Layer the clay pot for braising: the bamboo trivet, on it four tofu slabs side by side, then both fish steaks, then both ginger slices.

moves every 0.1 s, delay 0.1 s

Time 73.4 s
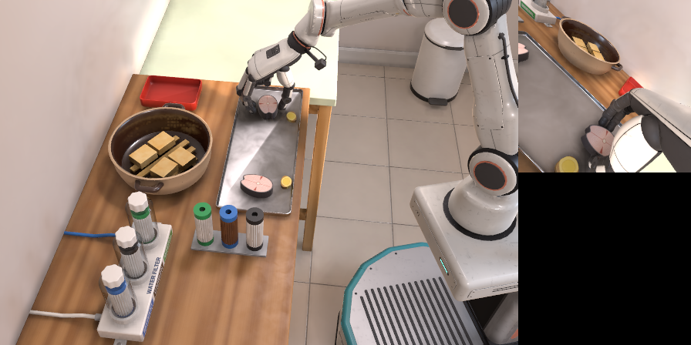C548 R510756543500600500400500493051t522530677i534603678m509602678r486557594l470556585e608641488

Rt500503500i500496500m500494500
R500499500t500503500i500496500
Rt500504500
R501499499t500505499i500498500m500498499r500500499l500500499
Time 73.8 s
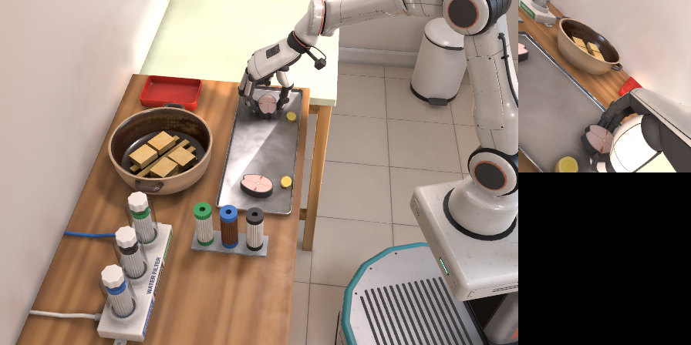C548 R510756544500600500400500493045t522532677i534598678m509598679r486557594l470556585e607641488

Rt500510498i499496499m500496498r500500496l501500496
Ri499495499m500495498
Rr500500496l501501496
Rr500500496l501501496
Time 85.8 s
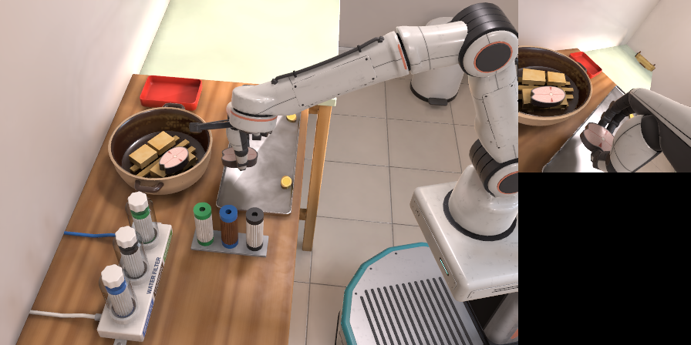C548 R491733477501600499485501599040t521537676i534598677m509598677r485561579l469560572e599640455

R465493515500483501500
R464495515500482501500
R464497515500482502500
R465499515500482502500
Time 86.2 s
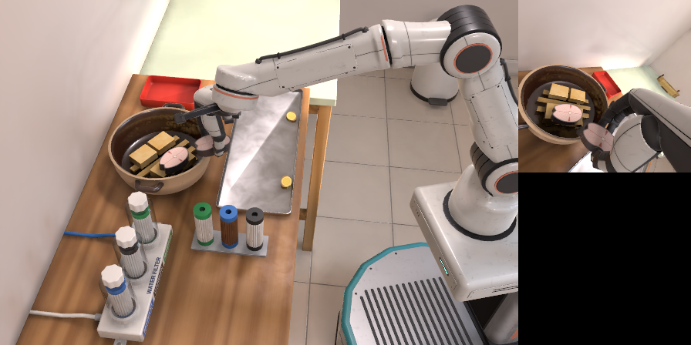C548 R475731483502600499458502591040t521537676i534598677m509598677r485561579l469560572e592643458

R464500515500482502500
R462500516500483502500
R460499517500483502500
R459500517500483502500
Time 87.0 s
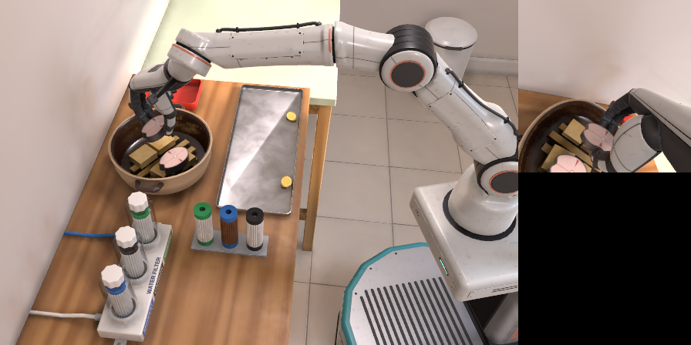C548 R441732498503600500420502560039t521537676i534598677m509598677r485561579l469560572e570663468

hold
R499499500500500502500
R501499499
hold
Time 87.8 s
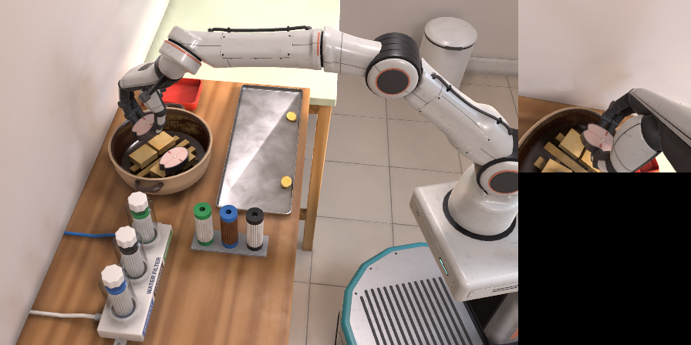C548 R437733499501600500419501559039t521537676i534598677m509598677r485561579l469560572e569664469

R500519498
R500526499
R500525500
R501521500
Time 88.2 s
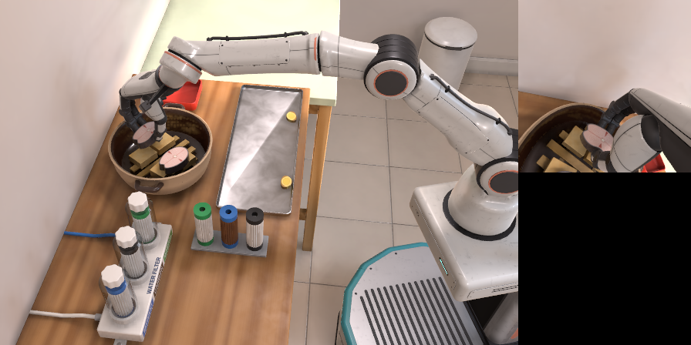C548 R436741499501600500419501559039t521537676i534598677m509598677r485561579l469560572e568665469

R501515499
R502507499t500501500i499500500m500501500r500499502l501499502
Rt500494500i500506500m500506500r500498506l502497507
R501499500t500489501i500509501m500510501r501495510l501497510
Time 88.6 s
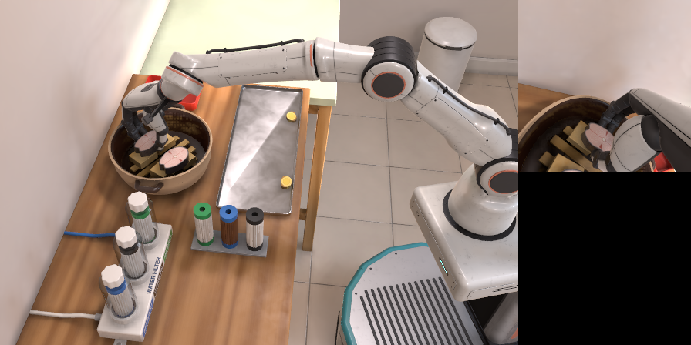C548 R437747498501600500419500559042t521536676i533599678m509599677r485560581l469559573e568666469

Rt500489500i500508500m500509500r500497510l501498508
Rt500493500i500505500m500505500r500499507l500499505
Rt500498500r500500503
Rr500501502l500500502
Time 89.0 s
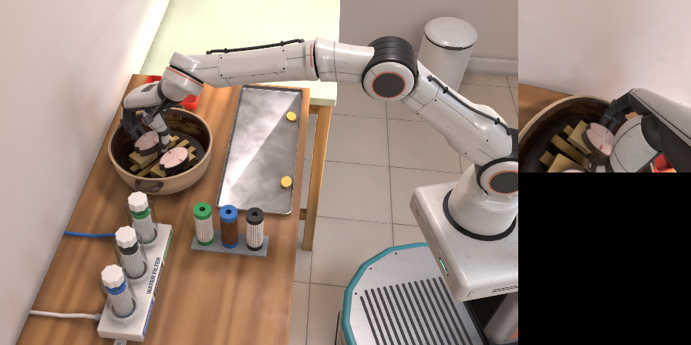C548 R437747498501600500419500559062t521524677i533608678m509606677r486557592l469556584e568666469

Rm499503501l501500501
hold
Rm499504501
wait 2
R501485501
R501472501m500504500
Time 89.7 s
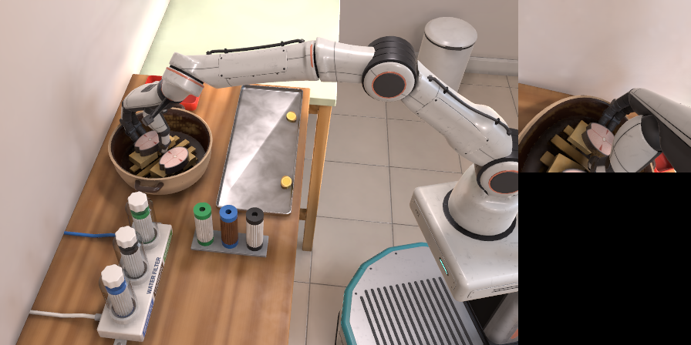C548 R437746498501600500419500559063t521525677i534608678m508609678r486557594l470556585e568665468

R501463500m501501500
R502467500m501498500
R501479500
R501493500
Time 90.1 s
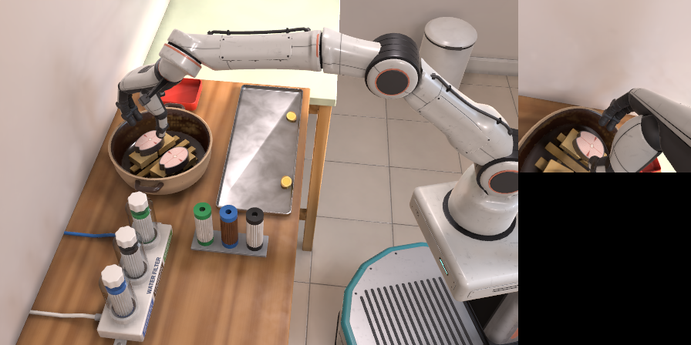C548 R437732499500600500419500559063t521525677i534608678m509609678r486557594l470556585e569664468

hold
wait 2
Rt500496501i499506502m499494497
Rt500484502i496519503m498472481
Rt500471501i493529501m498461459
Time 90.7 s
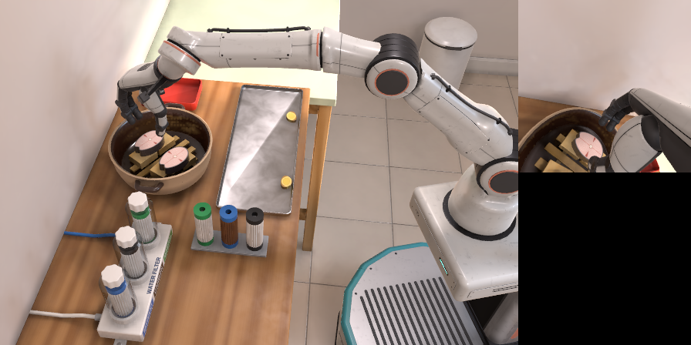C548 R437733499501600500419501559065t521522677i533613679m509604676r486557594l470556585e569664468

Rt501468498i491525498m500464441
Rt500477496i492519495m501484452
Ri497510497m501495473
Ri498505498m501500490
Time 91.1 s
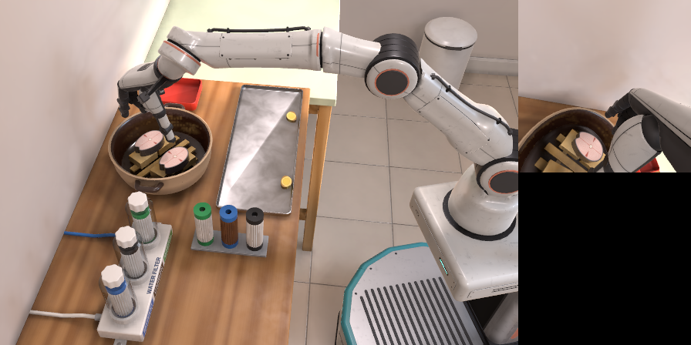C548 R437733499501600500419501559096t521487676i523645677m508562611r486557594l470556585e569664468

hold
hold
hold
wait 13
R508499502t501508502i500491502
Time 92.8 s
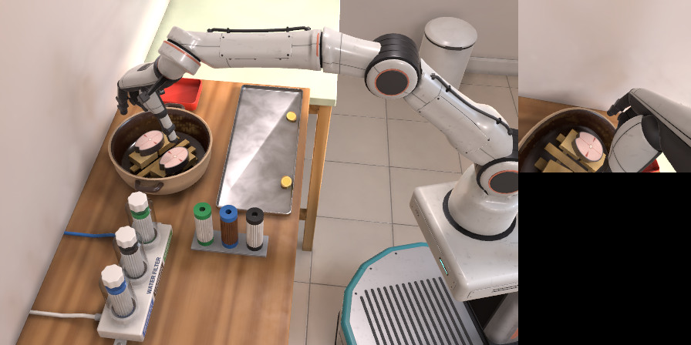C548 R437733499501600500419501559099t521485675i522648676m509562605r486557594l470556585e569664468

R515499505501501500500t501514502i500485502
R520498508501503500500t500516501i500484501
R524499509500503500500t500511500i500488500
R526499510500503500500t500510500i500489500
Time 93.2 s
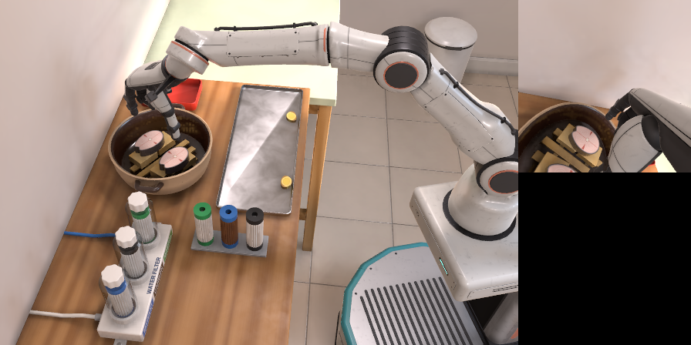C548 R443733501500600501421500561075t522500677i522631678m509562605r486557594l470556585e575657469

R528499512500504500500t500512500i500488500
R529499511500504500500t500511500i500488500
R529499511500504500500t500510500i500488494
R530499512500504500500t500508498i500488486
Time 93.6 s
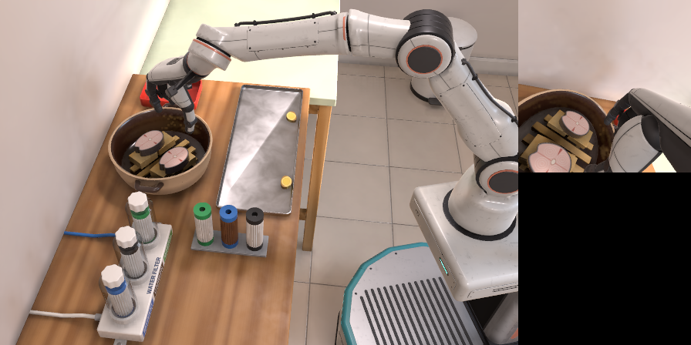C548 R455733506499600501424499565054t522514677i522615678m509562605r486557594l470556585e585648469

R530500512500504499500t500509493i502488480
R530500511501504499500t500510485i502490485
R528499511501504499500t501508485i502490493
R529499512500504499500t500503491i501490499
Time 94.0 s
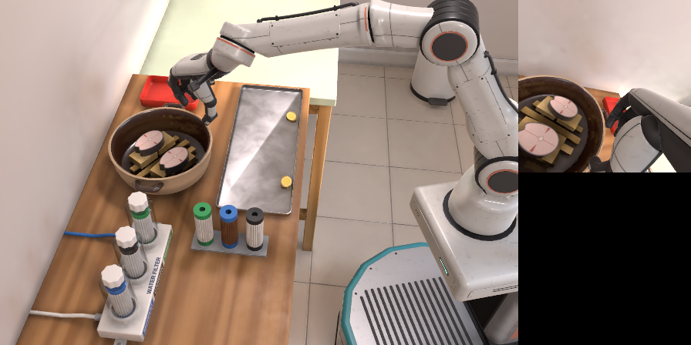C548 R468733511499600501428498570032t522527666i524599657m509562605r486557594l470556585e595642468

R529500512500504500500t501506492i501488500
R529500511500505500500t501511494i501490500
R529499511500505499500t502511496i501495500
R529499512501505499500t501508499i500497500
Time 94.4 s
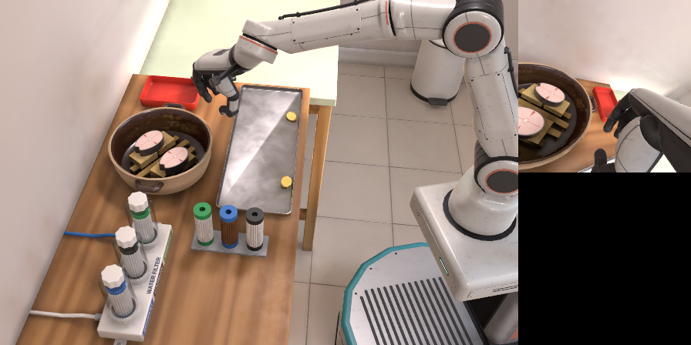C548 R480733517499600501433498575016t523537655i525586657m509562605r486557594l470556585e603638468

R529499512501504499500t501507500i500498500
R529500511500504500500t500509500
R528499511500505500500t500499499i500497499l500500499
R529500512500505499500t500500499i500499500l500499500
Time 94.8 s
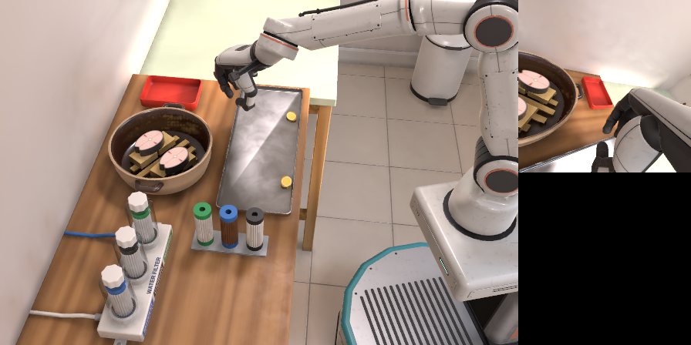C548 R492733522498600502438498579005t524547655i525584657m509562605r486557594l470556585e612635467

R530500512500504499500t500503500l500499500
R530501511501504499500t500503500i500498499r500500499l501500500
R529502511501505500500t500502500i500500499r500499500
R528503511500505500500t500502500
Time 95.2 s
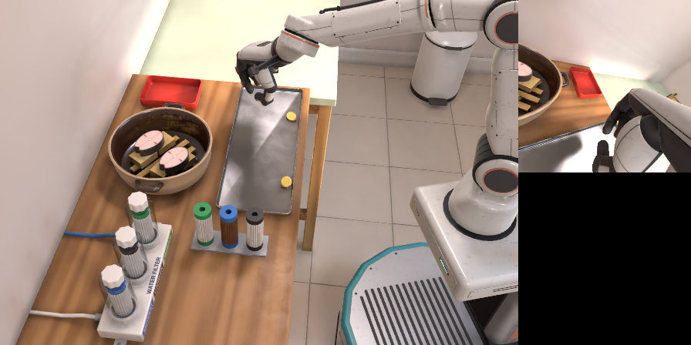C548 R505734527499600502444497583004t524548655i525583657m509562605r486557593l470555584e620633465

R528504512500504499500i500501500r500500501
R528506511501504499500
R528509511501504500500
R526511510500504500500
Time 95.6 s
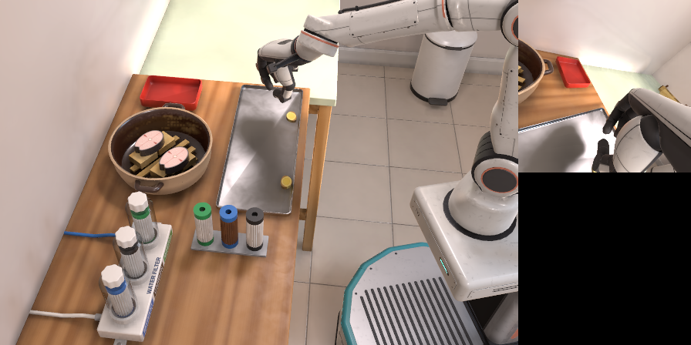C548 R517736532498600503450497586002t524549655i526584656m509562605r486557594l470555584e626631464

R524515509500504499500
R519519508500503499500
R514522506501503500500
R509523503
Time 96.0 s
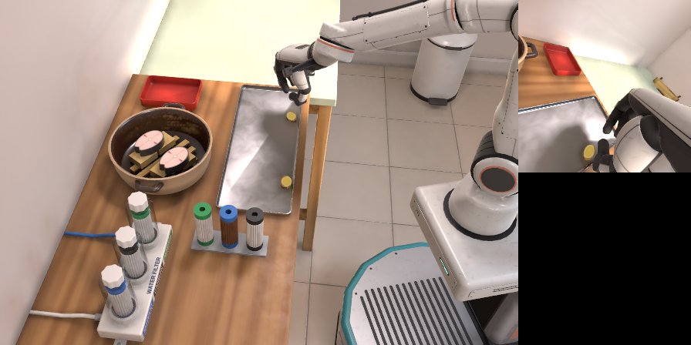C548 R527744536499600503454497589002t524549655i526584656m509562605r486557594l470555584e627631464

R504521500
R501517500500501500500
R501513500
R500507500
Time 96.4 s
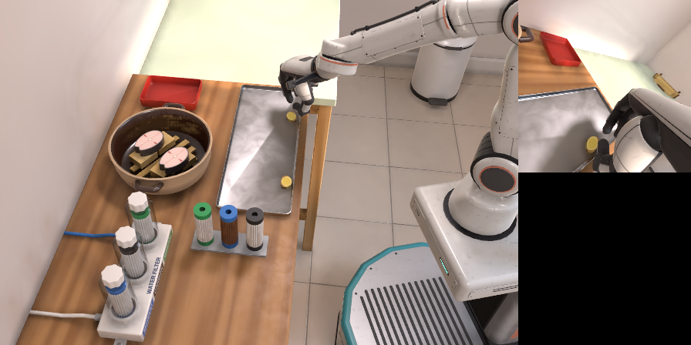C548 R528752537499600503456497590002t524549655i526584656m509562605r486557594l470555584e624632466

hold
hold
hold
R500505499500501500500
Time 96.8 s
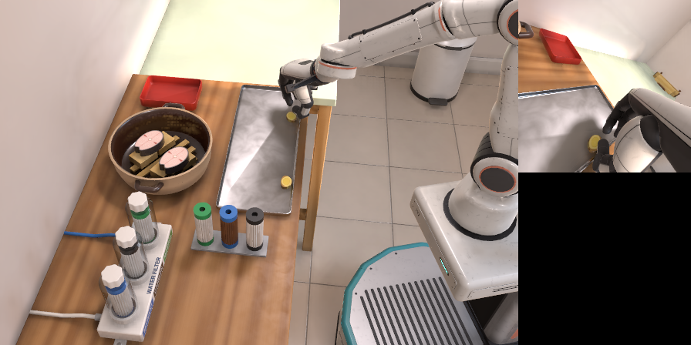C548 R528754537498600503456497590002t524549655i526584656m509562605r486557594l470555584e623632466

R499511498500503500500
R498514498
R499511498500501500500
R500507499
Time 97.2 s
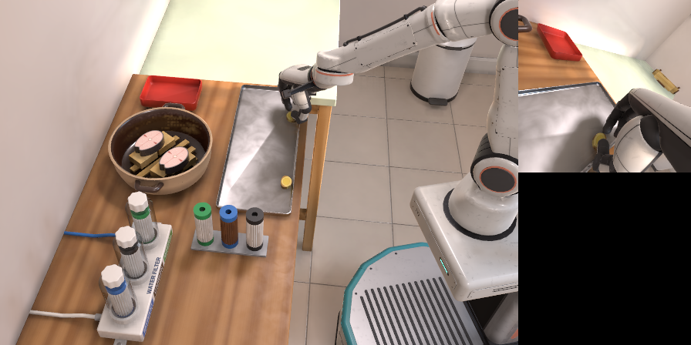C548 R528759536499600503459497591002t524549655i526584656m509562605r486557594l470555584e620633468

hold
hold
hold
hold
hold
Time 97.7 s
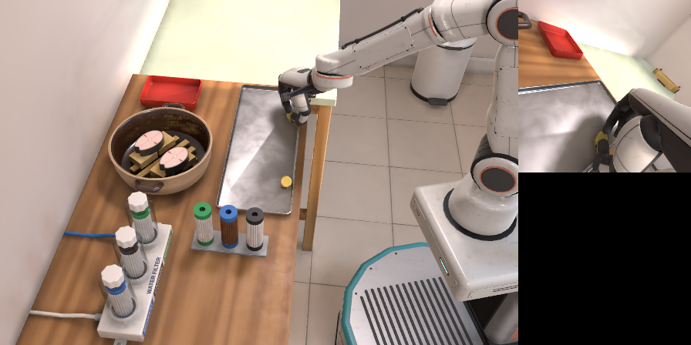C548 R528759536499600503459497591002t524549655i526584656m509562605r486557594l470555584e619633468

hold
R498500500500501500500
R495501500
R491501501
R489501501
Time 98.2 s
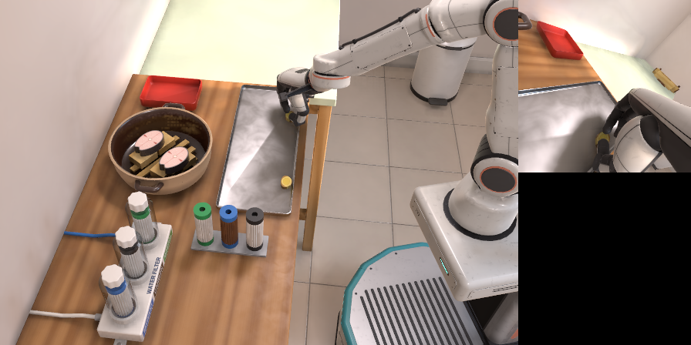C548 R525760536499600503460497591002t524550655i526584656m509562605r486557594l470555584e617634469

R487501501
R485500501
R484500502
R484500502
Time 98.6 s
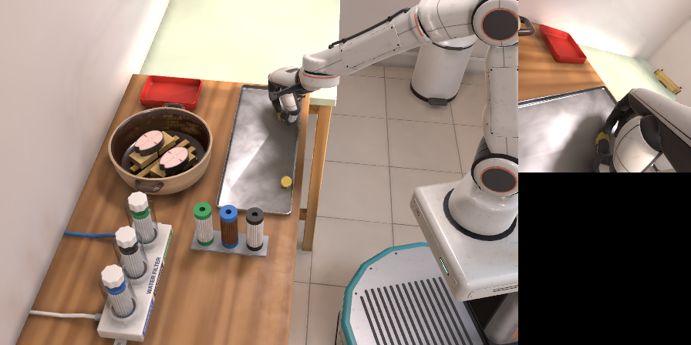C548 R519760537499600503460497591002t524550654i526584656m509562605r486557594l470555584e612635471

R485500501
R486500501
R489500501i500499501
R492499501
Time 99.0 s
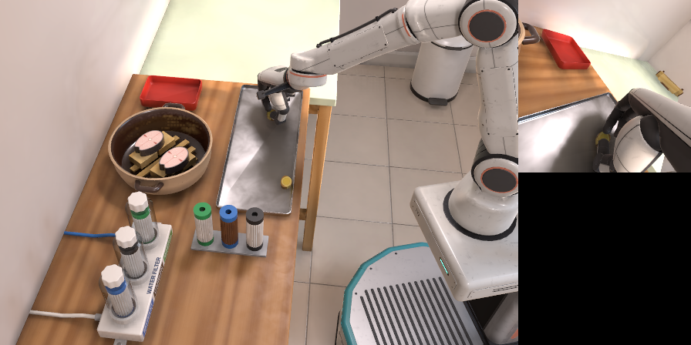C548 R513760538499600503460497591002t524550654i526584657m509562605r486557594l470555584e608637472

R496500500
Rt501500501
hold
Ri499500500
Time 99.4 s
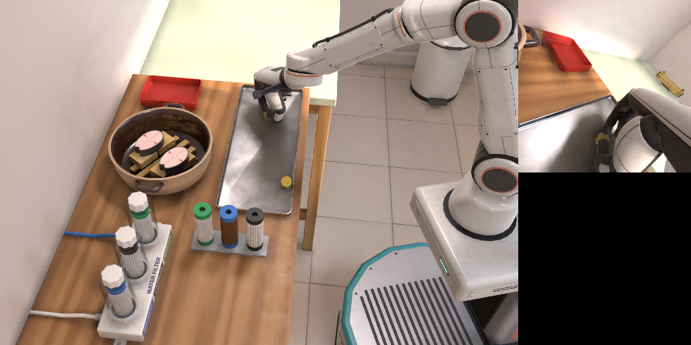C548 R511760538499600503460497591002t524550655i526583657m509562605r486557594l470555584e607637472

R501498500500499500500t501498501i499502500
R501489500500492500500t500491500i498509499
R500480500500485501500t500483502i498514499
R501475500500482501500t499488501i499511500
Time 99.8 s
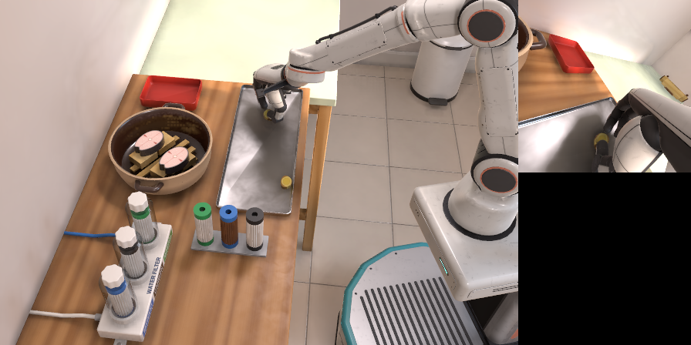C548 R511756538499600503449497586015t525541656i524592656m509562605r486557594l470555584e611636472

R502477500500482500500t499495499i499505500
R502480500500483500500t499501498
R501482500500484500500
R501484501499486500500
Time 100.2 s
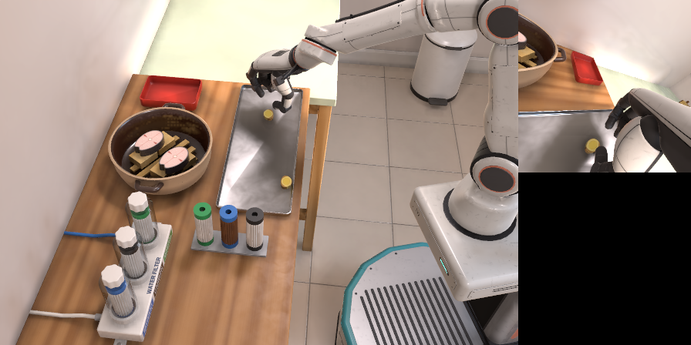C548 R511747538498600503429497570022t524536654i524597656m509562605r486557594l470555584e618634470

R501485501499487500500
R500485500500486501500
R501484500500485501500
R501485500499486500500
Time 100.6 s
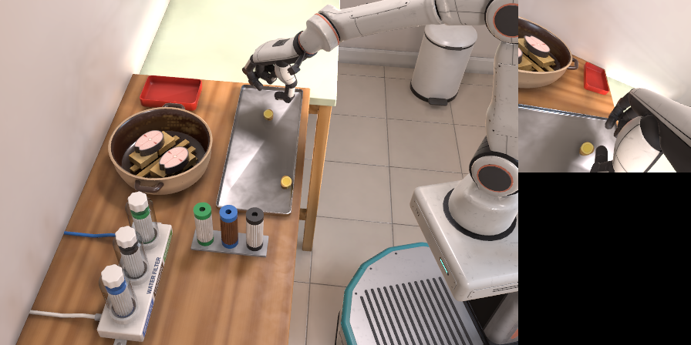C548 R511741538497600502415496553022t524537654i524597656m509562605r486557594l470555584e621633470

R500486500499485500500
R500488500500483500500
R500497500500481500500i500499500
R500509500499481500500
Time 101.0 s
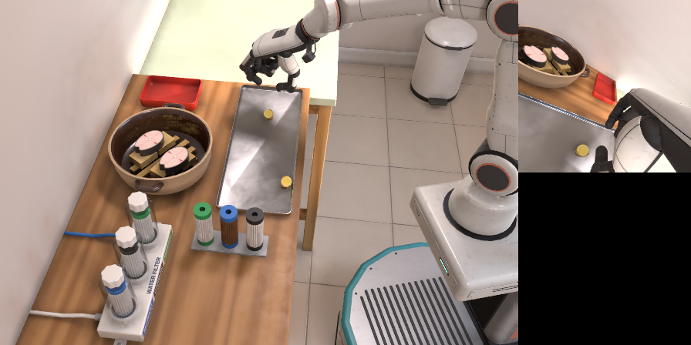C548 R511736538497600502405496530022t524537654i524597656m509562605r486557594l470555584e620633472

R500518500499482500500
R501520500499482500500
R501520499499482500500
R501521500499483500500
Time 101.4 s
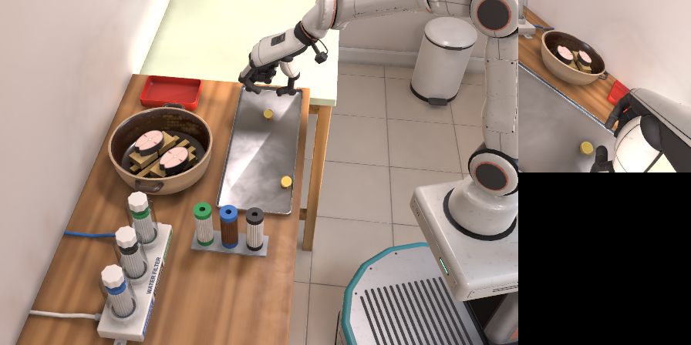C548 R511744538497600500400497502022t524537654i524597657m509562605r486557594l470555584e615636479

R501522500499485500500
R501524500500488500500
R501517500500493500500
R501507499
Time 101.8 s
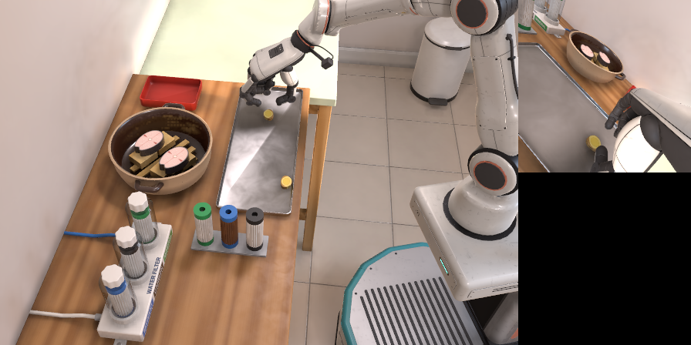C548 R511754538497600499401497485022t524537654i524597657m509562605r486557594l470555584e609640486

R501500499500499500500
hold
hold
R500500499500502500500
